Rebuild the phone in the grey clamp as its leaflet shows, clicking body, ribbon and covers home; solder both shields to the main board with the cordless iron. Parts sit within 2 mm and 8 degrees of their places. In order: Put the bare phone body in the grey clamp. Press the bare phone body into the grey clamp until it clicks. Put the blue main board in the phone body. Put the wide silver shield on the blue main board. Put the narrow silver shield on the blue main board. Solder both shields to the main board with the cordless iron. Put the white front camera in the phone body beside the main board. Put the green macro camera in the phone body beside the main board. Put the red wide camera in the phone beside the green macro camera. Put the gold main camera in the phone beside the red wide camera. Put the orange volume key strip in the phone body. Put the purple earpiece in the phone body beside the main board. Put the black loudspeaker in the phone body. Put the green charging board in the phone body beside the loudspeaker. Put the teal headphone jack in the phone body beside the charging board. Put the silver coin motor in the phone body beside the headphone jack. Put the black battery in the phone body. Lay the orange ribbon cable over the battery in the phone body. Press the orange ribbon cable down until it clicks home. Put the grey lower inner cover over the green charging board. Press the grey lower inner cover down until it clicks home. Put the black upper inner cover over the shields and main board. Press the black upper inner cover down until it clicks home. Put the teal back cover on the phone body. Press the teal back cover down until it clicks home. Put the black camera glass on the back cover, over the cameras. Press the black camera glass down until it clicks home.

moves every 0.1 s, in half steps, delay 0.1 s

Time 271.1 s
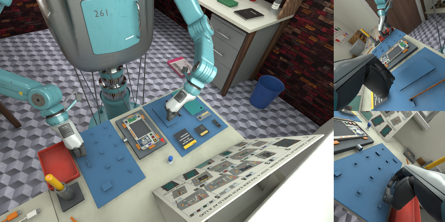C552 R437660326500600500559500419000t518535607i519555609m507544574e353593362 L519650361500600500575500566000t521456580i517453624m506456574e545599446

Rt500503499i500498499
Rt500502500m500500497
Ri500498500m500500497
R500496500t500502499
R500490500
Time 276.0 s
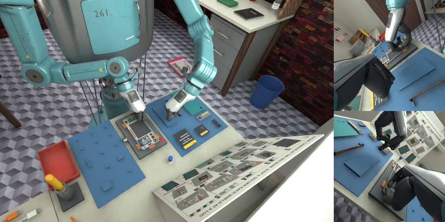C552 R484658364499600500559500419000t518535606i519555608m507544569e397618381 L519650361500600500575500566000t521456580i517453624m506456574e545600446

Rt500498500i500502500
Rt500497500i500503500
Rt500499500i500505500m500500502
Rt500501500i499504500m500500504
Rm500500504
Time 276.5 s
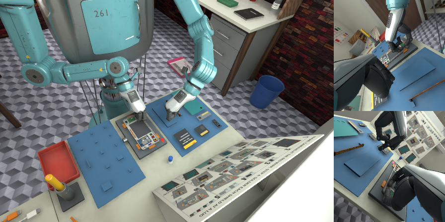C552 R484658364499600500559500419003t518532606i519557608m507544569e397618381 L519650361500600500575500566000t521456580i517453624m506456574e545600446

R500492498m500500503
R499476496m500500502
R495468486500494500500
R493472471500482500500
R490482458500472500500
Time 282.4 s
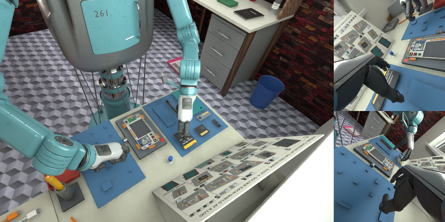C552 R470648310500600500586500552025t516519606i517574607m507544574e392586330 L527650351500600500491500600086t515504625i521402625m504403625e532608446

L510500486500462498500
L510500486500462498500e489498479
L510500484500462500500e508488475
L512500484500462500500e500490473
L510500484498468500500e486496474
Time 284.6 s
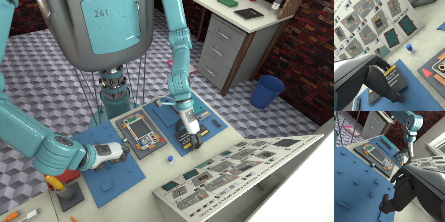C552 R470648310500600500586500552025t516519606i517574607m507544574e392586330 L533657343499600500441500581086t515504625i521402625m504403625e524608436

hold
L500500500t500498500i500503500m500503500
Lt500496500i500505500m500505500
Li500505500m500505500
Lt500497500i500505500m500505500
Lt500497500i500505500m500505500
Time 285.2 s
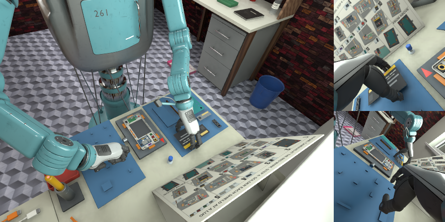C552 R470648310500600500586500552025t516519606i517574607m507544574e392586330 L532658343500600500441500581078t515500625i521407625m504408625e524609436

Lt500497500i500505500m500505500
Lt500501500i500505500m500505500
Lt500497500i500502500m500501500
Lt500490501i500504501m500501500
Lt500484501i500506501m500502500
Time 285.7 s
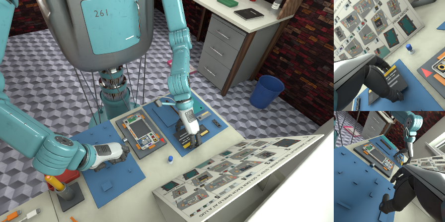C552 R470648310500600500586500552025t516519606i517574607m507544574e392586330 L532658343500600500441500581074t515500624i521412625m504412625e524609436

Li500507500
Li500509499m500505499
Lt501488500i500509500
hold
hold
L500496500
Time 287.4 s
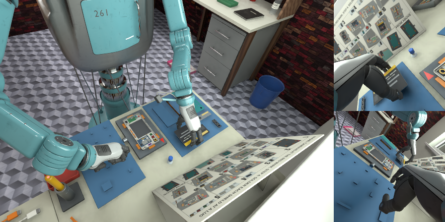C552 R470648310500600500586500552025t516519606i517574607m507544574e392586330 L533652343500600500441500581072t515498625i521412626m504411625e525608436

L453484507
L429494512
L414498514
L403500518502500499500e458514502
L401500517
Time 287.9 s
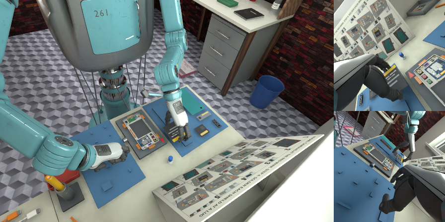C552 R470648310500600500586500552025t516519606i517574607m507544574e392586330 L518649345500600500441500581072t515498625i521412626m504411625e518611437

L404500516
L410500515e459508498
L421500514e482500491
L440508510e498496489
L457516508e503494488
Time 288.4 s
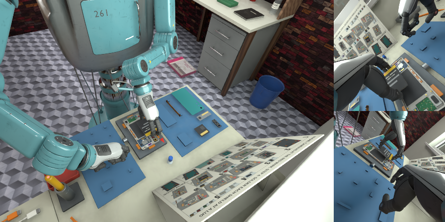C552 R470648310500600500586500552025t516519606i517574607m507544574e392586330 L494649349500600500441500581072t515498625i521412626m504411625e508613436

L476518505e503498495
L491516502
L498512500
hold
L500500500
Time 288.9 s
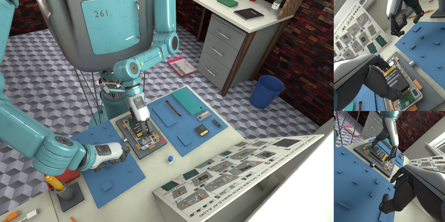C552 R470648310500600500586500552025t516519606i517574607m507544574e392586330 L488653351500600501441500581072t515498625i521412626m504411625e509612434

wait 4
L500502500
hold
L500502500
hold
hold
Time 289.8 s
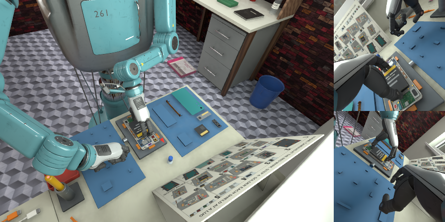C552 R470648310500600500586500552025t516519606i517574607m507544574e392586330 L488654351500600501441500581072t515498625i521412626m504411625e509612435

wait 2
Lt500493500i499504500m500502500
Lt500501500i500501500m500501500
Li500499500m500499500
Lt500501500i500498500m500498500
Lt500501500i500497500m500497500
hold
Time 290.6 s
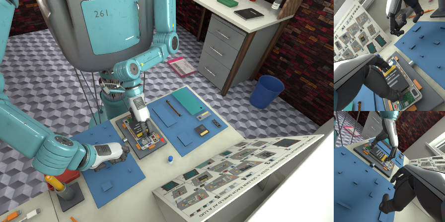C552 R470648310500600500586500552025t516519606i517574607m507544574e392586330 L488654351500600501441500581075t515500624i521411626m504410625e509612435

Li500496500m500496500
hold
L500492500
L502478500
L509470506
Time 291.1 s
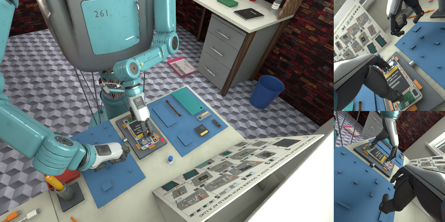C552 R470648310500600500586500552025t516519606i517574607m507544574e392586330 L488653351500600501441500581081t515501624i521406626m504406625e509612435

L519470515
L522476518
L521486515
L514494510
hold
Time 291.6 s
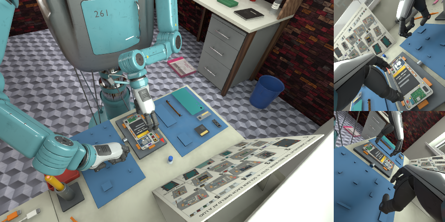C552 R470648310500600500586500552025t516519606i517574607m507544574e392586330 L492646354500600500441500581081t515501624i521406626m504406625e512613437

hold
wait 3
Li500499500m500501500
Lt500502500i498496500m500512499
Lt500506500i496492499m501538482
Lt500509499i495491498m502545463
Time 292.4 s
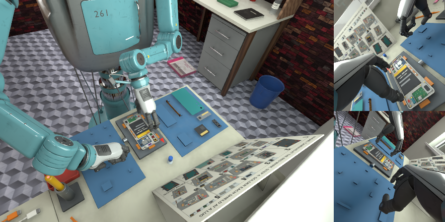C552 R470648310500600500586500552025t516519606i517574607m507544574e392586330 L493646354500600501441500581080t515502624i520403626m504413624e513613437

Lt500509498i496493498m502536457
Lt500505499m502515470
hold
Lt500501500m500502493
Lm500500495
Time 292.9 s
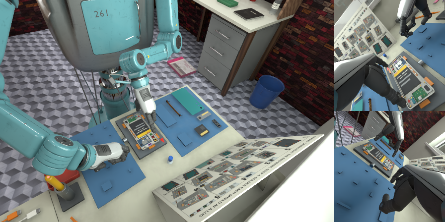C552 R470648310500600500586500552025t516519606i517574607m507544574e392586330 L493646354500600501441500581072t515512623i516395624m506456579e513613437

L505502505500508500500t500490502i499512502
L513504513500524500500t500488501i499517498
L522506520500536500500t500489501i500517496
L524506520500538500500t500491499i500512489e562490534
L522506520500538500500t500491494i501512485e562486532
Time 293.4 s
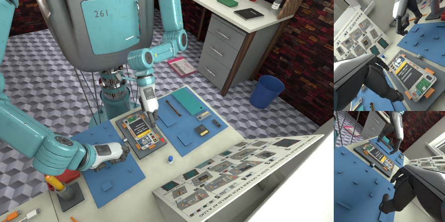C552 R470648310500600500586500552025t516519606i517574607m507544574e392586330 L496647357501600500457500590051t515500625i515413621m506456574e519613441

L522508520500538502500t500488487i501510488
L523508522500538502500t501489483i502510493
L523506522500538500500t500491487i501509498
L522506520500538500500t501489493i501511500
L522506520500538502500t501489498i501511500
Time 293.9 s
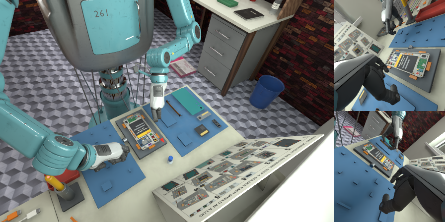C552 R470648310500600500586500552025t516519606i517574607m507544574e392586330 L502649363501600500492500600026t516484608i517430608m506456574e534608450

L522506520500538502500t502488499i501505500
L522506520500538500500i500504500
L522508520500538500500t500495500i500502500
L524508520500538500500t499500500
L523506522502538500500t500502499i501504498m500500499
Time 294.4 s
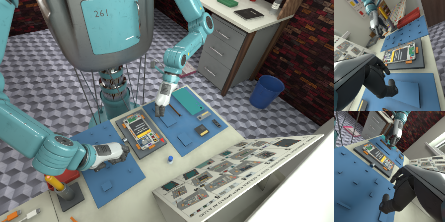C552 R470648310500600500586500552025t516519606i517574607m507544574e392586330 L508651368501600499527500596008t517470607i518438608m506456574e547601455

L523506522501536502500t500499500i500501500m500501500
L522506520500536502500t501500500i500501500
L522506520500538500500t500496499i500502499m500500499
L522506520500540500500t500497500i500499500m500499500
L522508520500538500500t500498499i500501499
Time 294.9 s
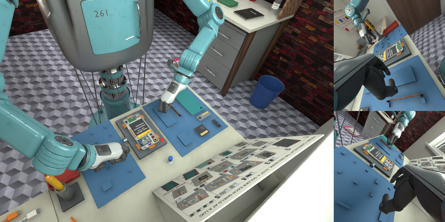C552 R470648310500600500586500552025t516519606i517574607m507544574e392586330 L514652374500600499559500581006t518469606i518441607m506457573e556591457

L524508520502538500500t500499501i500498501m500500501
L523506522502538500500
L522506522500528500500
L520506519500514500500
L515506516
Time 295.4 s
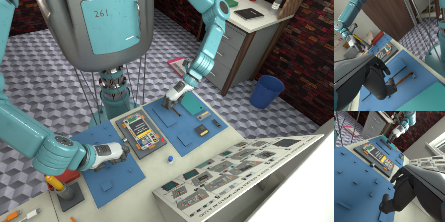C552 R470648310500600500586500552025t516519606i517574607m507544574e392586330 L520654379500600499580500560005t518467607i518439608m506456574e560586457

hold
L502500500
hold
hold
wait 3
L500512500494502509500
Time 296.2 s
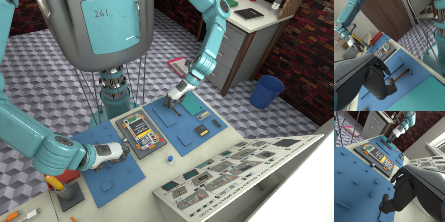C552 R470648310500600500586500552025t516519606i517574607m507544574e392586330 L521655381500600500581500559005t518467607i518439608m506456574e561586458

L500526500488502518500
L502532500488500514500
L500530500494498507500e491512502
L498522500497500503500
L500516500
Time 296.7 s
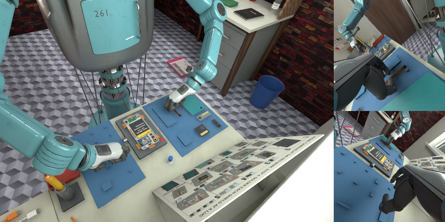C552 R470648310500600500586500552025t516519606i517574607m507544574e392586330 L521661380491599493580512559005t518467607i518439608m506456574e558589460

L502508500500500500500
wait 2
L500502502t500498500i500503500
Lt500496500i500505500
Lt500496500
Li501505500
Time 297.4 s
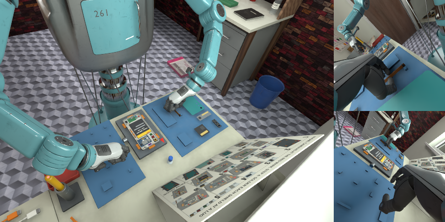C552 R470648310500600500586500552025t516519606i517574607m507544574e392586330 L521662380490599493580512558002t518465606i518441608m506457574e558590460

Lt500498500i501505499
Li501505499
Lt500498500i500505500
Lt500498500i500503500
Lt500497500
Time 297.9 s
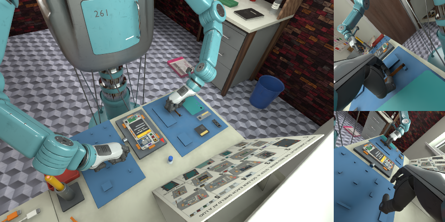C552 R470648310500600500586500552025t516519606i517574607m507544574e392586330 L521662380490599493580512558000t518462606i519447608m507457574e558590460

Lt500500499
Lt500499499i500503498m500500498
L500494500m500500497
L500484500t501498499i501503498m500500497
L500480498m500500497
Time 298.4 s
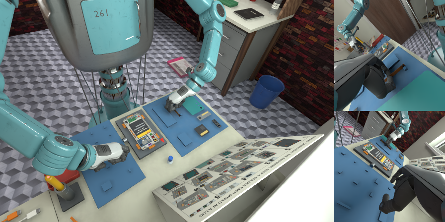C552 R470648310500600500586500552025t516519606i517574607m507544574e392586330 L521662381490599493580512558000t518461606i519449607m507457572e558590460

L500480498m500500497
Lt500498499i500502499m500500497
Lm500500497
L500500500
hold
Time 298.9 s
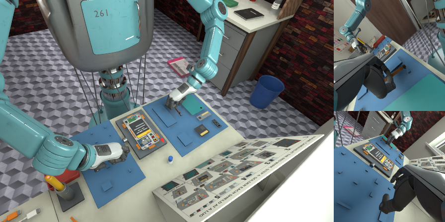C552 R470648310500600500586500552025t516519606i517574607m507544574e392586330 L521658380490599493580512558000t518461606i519449607m507456568e559588461

hold
L492500492497498503500
L483500484496494507500
L476500474493492511500
L468500470490490514500
L466500469490490514500
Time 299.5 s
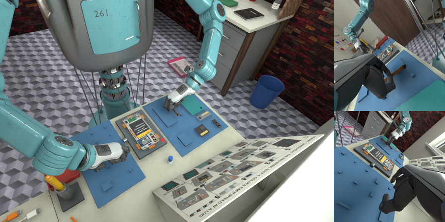C552 R470648310500600500586500552025t516519606i517574607m507544574e392586330 L518658377486598489578518561000t518461606i519449607m507456567e557590459

L470502470491490512500
L476504474494494509500
L480506479497496505500
L486510488
L495512497
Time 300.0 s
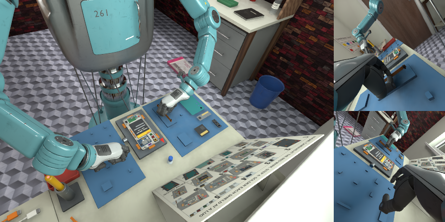C552 R470648310500600500586500552025t516519606i517574607m507544574e392586330 L510659369477596482571529564000t518461606i519449607m507456567e552595457

hold
hold
L501504502t500499500i500501500
L505504503t500501500i500499500
L509502506t500502500
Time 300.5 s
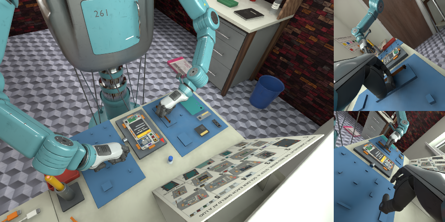C552 R470648310500600500586500552025t516519606i517574607m507544574e392586330 L509660369477596482571529565000t518461606i519449608m507456567e552596456

L511502507t500503500i500498500
L509502506t500504501i500497500
L509500506t500508501i499492500m500500501
L507498506t500510501i499490500m500500502
L507498506t500509501m500500505
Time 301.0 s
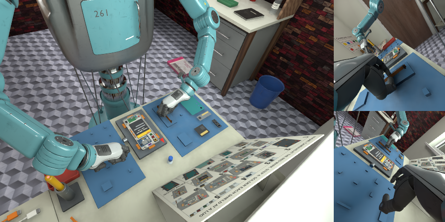C552 R470648310500600500586500552025t516519606i517574607m507544574e392586330 L512660370477596482570529565001t518466606i519443608m507456567e552596457

L509500506t499508501i499496500m500500506
L509498506
L502488507e511488505
L496476507500502498500t500501500
L484474515506506491500t500497500
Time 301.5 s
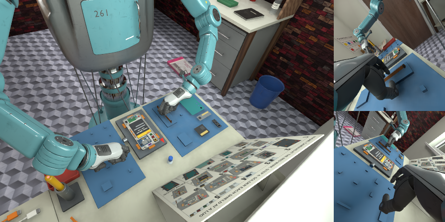C552 R470648310500600500586500552025t516519606i517574607m507544574e392586330 L513658372477596482571529565013t517475606i518437608m507457573e554594459

L471478526512510484500t501494500
L468484531515510479500t500496501
L470486530515510479500t500497500
L476490521512508484500t500498499
L482494514509506490500t500499499
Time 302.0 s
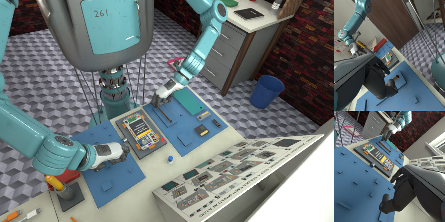C552 R470648310500600500586500552025t516519606i517574607m507544574e392586330 L507653379492599494579510560008t517470607i518437608m507457574e558588458

L490496508
L497498503500502498500
hold
L500500500
hold
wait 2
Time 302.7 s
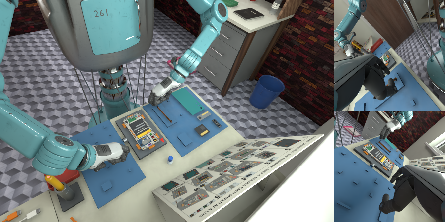C552 R470648310500600500586500552025t516519606i517574607m507544574e392586330 L505652381495600497581506559008t517469606i518437608m507457574e559588456

L506504491
L512508482
L518512476
L523514473
L524516471500500498500
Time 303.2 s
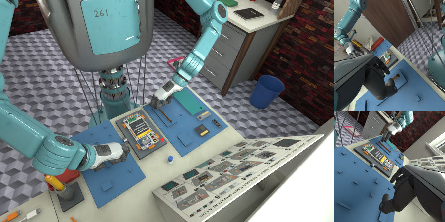C552 R470648310500600500586500552025t516519606i517574607m507544574e392586330 L508654377495600497581506559008t517469606i518437608m507457574e558588454

L521516474
L514518483
L508520492500498500500
L503518497
L500514500
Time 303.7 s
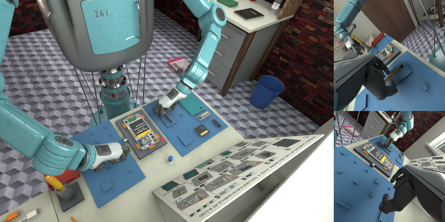C552 R470648310500600500586500552025t516519606i517574607m507544574e392586330 L512659372496600497580505559008t517469606i518437608m507457574e556590450

hold
hold
L504500501
L507500504
L509500506
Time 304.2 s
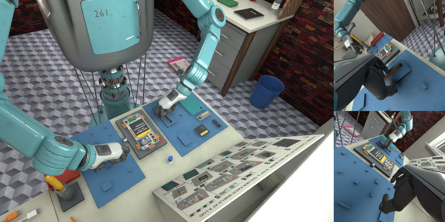C552 R470648310500600500586500552025t516519606i517574607m507544574e392586330 L512660372496600497580505559008t517469606i518437608m507457574e555590450

L509500506
L507500506
L507498506
L509498506
L507494506
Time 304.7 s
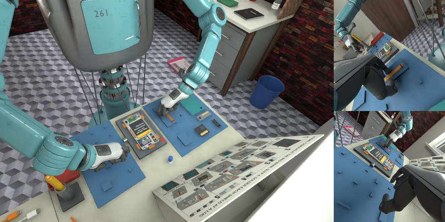C552 R470648310500600500586500552025t516519606i517574607m507544574e392586330 L514660374496600497580505559008t517469606i518437608m507457574e556590451

L498482508
L489470510e515482508
L472470520
L459476531
L462484530
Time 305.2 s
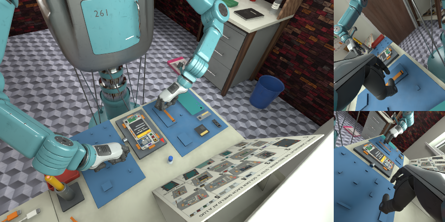C552 R470648310500600500586500552025t516519606i517574607m507544574e392586330 L511655378496600497580505559008t517469606i518437608m507457574e559587454

L474490521
L485496511
hold
L500500500
hold
hold
